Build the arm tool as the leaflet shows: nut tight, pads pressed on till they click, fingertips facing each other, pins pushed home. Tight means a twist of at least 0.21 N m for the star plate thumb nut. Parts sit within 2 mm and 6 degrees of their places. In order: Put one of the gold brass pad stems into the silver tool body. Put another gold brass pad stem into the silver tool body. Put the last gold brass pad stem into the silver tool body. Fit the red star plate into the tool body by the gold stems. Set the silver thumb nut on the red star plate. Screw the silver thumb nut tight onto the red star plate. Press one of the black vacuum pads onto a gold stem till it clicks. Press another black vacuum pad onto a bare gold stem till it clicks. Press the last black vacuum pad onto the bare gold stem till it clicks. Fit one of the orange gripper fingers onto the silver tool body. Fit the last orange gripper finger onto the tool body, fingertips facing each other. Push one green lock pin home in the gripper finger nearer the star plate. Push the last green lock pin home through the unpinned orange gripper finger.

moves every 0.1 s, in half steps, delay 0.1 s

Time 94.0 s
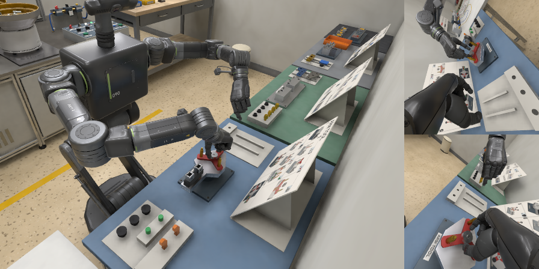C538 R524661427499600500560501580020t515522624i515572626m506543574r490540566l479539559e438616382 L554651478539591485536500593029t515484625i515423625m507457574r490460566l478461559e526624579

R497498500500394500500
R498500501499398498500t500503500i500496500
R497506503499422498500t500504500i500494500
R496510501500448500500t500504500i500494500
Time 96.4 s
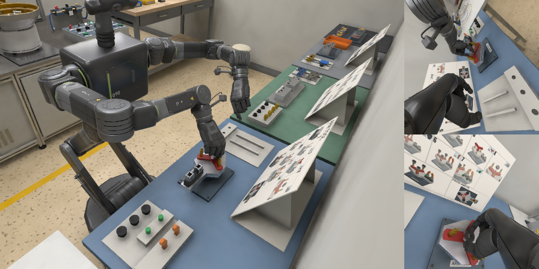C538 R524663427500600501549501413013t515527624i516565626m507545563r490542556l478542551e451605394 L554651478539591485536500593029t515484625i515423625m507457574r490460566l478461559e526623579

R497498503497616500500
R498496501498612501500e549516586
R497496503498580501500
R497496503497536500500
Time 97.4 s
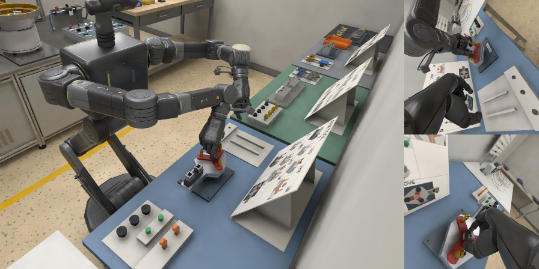C538 R524663427500600500464500407013t515527624i516565626m507545563r490542556l478542551e464609415 L554651478539591485536500593029t515484625i515423625m507457574r490460566l478461559e526624578

Rt505517495i502482494
hold
hold
R498494501t502510497i501489497
R498492501t500502500i501498500
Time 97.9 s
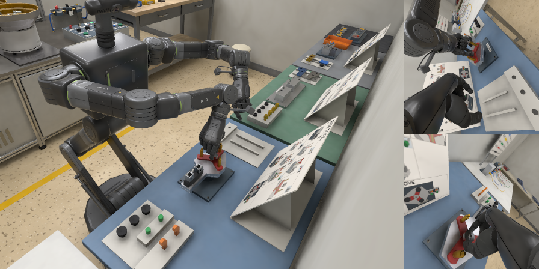C538 R524663427500600500464500407012t516527624i515565626m507545563r490542556l478542551e464609415 L554651478539591485536500593029t515484625i515423625m507457574r490460566l478461559e526624579

R500486500500490500500t499499500i501500500
R498482501500476500500t500498500i501501500
R497486500500442500500t499498500i500500499e481476464
R496494498502412499500t500497500i500501499e463468438
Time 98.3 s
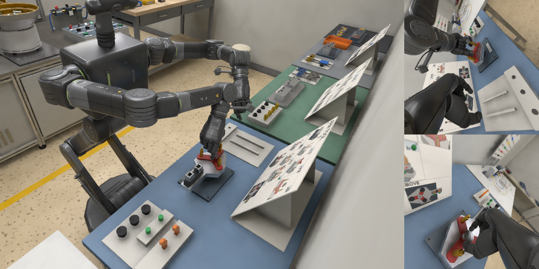C538 R525661428500600500472500404015t516526624i515568626m507545563r490542556l478542551e464607414 L554651478539591485536500593029t515484625i515423625m507457574r490460566l478461559e526624579

R496498498500396500500t500496500i500505499m500499503r500499502l500499502
R496496498500394500500t500497500i500504500m500498507r500499504l501498503
R497498500500392500500m500498507r500497505l501497504e438488424
R497498500502392499500m500500506r500499506l501499505
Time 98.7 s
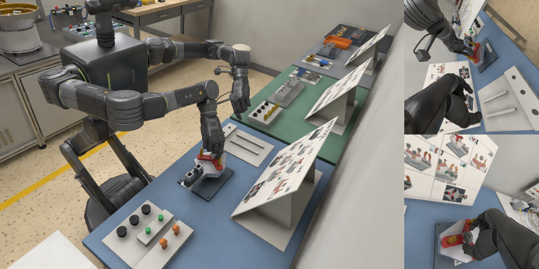C538 R525661428500600500540500408020t516522624i515572625m507544566r490541558l478541553e455602400 L554651478539591485536500593029t515484625i515423625m507457574r490460566l478461559e526624578

R497498500502392499500m500500505
R496500498502396499500r500501503l500500503e434512438
R496498498502400499500i500499500r500500502
R497498497502406499500r500500502l500500502e457508466
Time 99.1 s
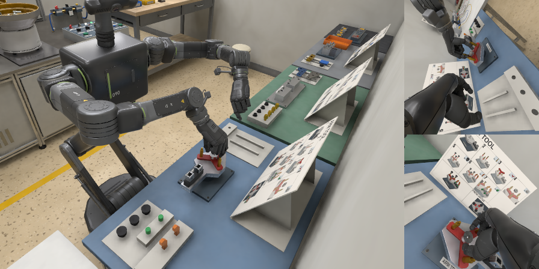C538 R524661428500600500593500463021t515522624i515572625m507543573r490540564l479539558e441602385 L554651478539591485536500593029t515484625i515423625m507457574r490460566l478461559e526624579

R499498498502412499500
R500498497502416499500
R499498498501420502500
R499498498500420500500
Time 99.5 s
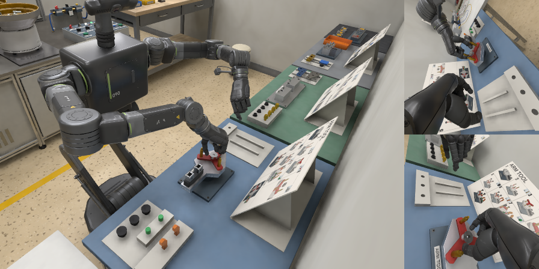C538 R524661428500600499596500527020t515522624i515571625m507543574r490540566l479539560e434606380 L554651478539591485536500593029t515484625i515423625m507457574r490460566l478461559e526624579

R499498498502418499500e519562511
R497500500502414499500
R497500500500406500500
R497498500500398500500
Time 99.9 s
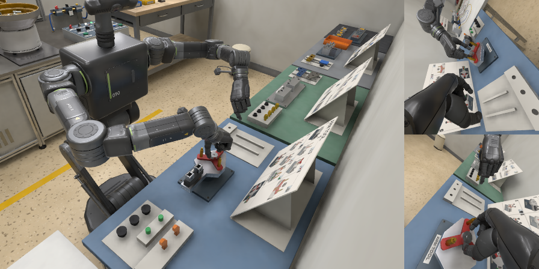C538 R524661428500600500565500576020t515522624i515571625m507543574r490541566l479539560e438616382 L554651478539591485536500593029t515484625i515423625m507457574r490460566l478461559e526624579

R497498500500394500500
R497500500500400500500t500504500i500496500
R497506500499424498500t500505500i500495500
R497510500497454500500t500505500i500495500
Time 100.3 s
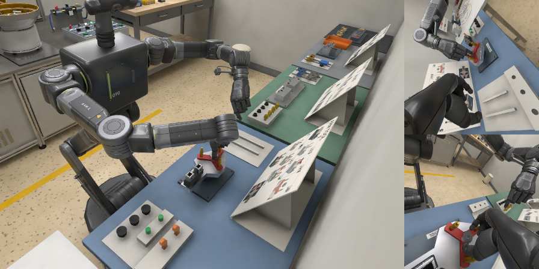C538 R525661428500600501497499600019t515523624i515571626m507543574r490541566l479539560e453619396 L554651478539591485536500593029t515484625i515423625m507457574r490460566l478461559e526624579

R496510498497478500500t500505500i500495500
R496504498498506501500t499500500i500495500
R496502498498550501500t500505499i500496499e462504446
R497500497497586500500t501511497i501490497m500501498r500500497l500500498
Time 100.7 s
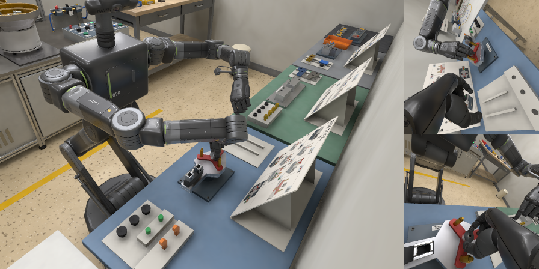C538 R525663428500600500479500598013t515526625i515566626m507543574r490541566l479539560e457619402 L554651478539591485536500593029t515484625i515423625m507457574r490460566l478461559e526624579

R495498497499604498500t502518495i502484495m500500497l501500497
R496498498502608499500i503483494m500500497r500500497e418492424
R497498500503602497500m500500497r500500497l501501497e434468443
R497496500502594499500t503516496m500500497r500500497
